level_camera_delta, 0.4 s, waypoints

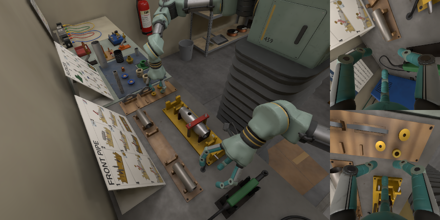R -78 603 670, -1 100 2, 99 0 16, 42, tips 0 -29 147, 25 14 147, -25 14 147. L 122 521 177, -52 82 -24, 67 57 48, 68, tips 0 42 147, 36 -21 147, -36 -21 147. Base. Camera 687, -5 76 64, 100 7 0

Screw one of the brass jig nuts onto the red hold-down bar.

R462535525498477499499t500500500i500500500m499500500 L500500500500500500501t500500501i500500500m500500500 B500500500
